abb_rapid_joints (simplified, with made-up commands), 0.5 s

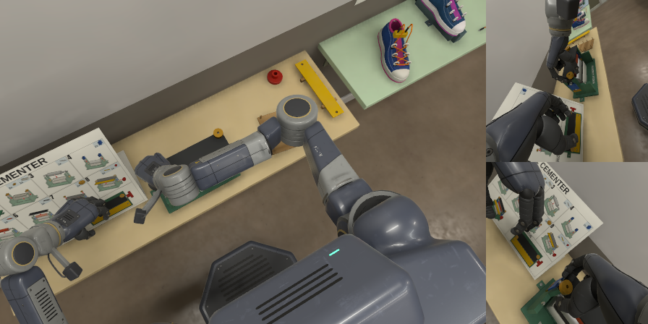R joints 3 72 -88 92 38 -78 71, 456 113 999, 0 1 -100, 93 36 0, 37, tips 15 21 125, 24 73 126, 6 73 125, -10 41 64, -22 40 57. L joints 77 51 -65 102 81 -92 -45, 420 284 1025, 0 0 -100, -51 86 0, 34, tips 15 -22 125, 21 -71 126, 4 -71 126, -12 -72 122, -27 -74 109. Torso joints 661. Base. Camera 140 46 1908, 26 -18 -95, -49 -87 2
T_ROB_R: MoveAbsJ [3.0,72.3,-88.4,92.1,37.6,-78.0,71.0], v10, fine, tool0;
T_ROB_R: g_MoveTo 37.1;
T_ROB_R: Set_thumb [14.7,20.7,124.6];
T_ROB_R: Set_index [23.9,72.7,125.6];
T_ROB_R: Set_middle [5.8,73.0,125.4];
T_ROB_R: Set_ring [-10.2,40.6,63.8];
T_ROB_R: Set_little [-21.8,40.0,56.8];
T_ROB_L: MoveAbsJ [76.7,51.3,-65.2,102.1,80.8,-91.8,-44.9], v10, fine, tool0;
T_ROB_L: g_MoveTo 33.8;
T_ROB_L: Set_thumb [15.3,-22.4,124.7];
T_ROB_L: Set_index [20.8,-71.2,125.7];
T_ROB_L: Set_middle [4.1,-71.3,125.5];
T_ROB_L: Set_ring [-12.4,-71.6,121.8];
T_ROB_L: Set_little [-27.5,-74.0,109.5];
Set_torso [661.2];
Set_base [0.0,0.0,0.0];

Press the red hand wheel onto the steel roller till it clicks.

T_ROB_R: MoveAbsJ [1.7,72.3,-88.1,91.6,37.3,-80.0,72.7], v20, fine, tool0;
T_ROB_R: g_MoveTo 36.9;
T_ROB_R: Set_thumb [14.3,20.7,124.5];
T_ROB_R: Set_index [24.0,72.6,125.7];
T_ROB_R: Set_middle [5.7,73.6,125.6];
T_ROB_R: Set_ring [-10.2,40.6,65.8];
T_ROB_R: Set_little [-21.4,38.7,59.9];
T_ROB_L: Set_thumb [15.3,-22.5,124.7];
T_ROB_L: Set_middle [4.2,-70.8,125.7];
T_ROB_L: Set_ring [-12.4,-71.8,122.0];
T_ROB_L: Set_little [-27.4,-74.1,109.5];
Set_base [0.1,0.1,0.0];
